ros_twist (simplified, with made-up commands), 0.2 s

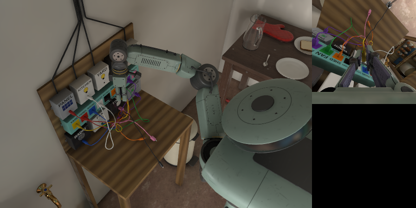R 718 -28 284, 0 6 -100, -57 82 5, 12. Base. Camera 81 568 1250, 39 -51 -77, -80 -60 0

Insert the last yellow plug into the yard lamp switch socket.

twist: {linear: {x: 0.117, y: -0.014, z: 0.103}, angular: {x: 0.00, y: -0.28, z: -1.61}}
gripper: {position: 0.000}
cmd_vel: {linear: {x: 0.000, y: 0.000}, angular: {z: 0.00}}
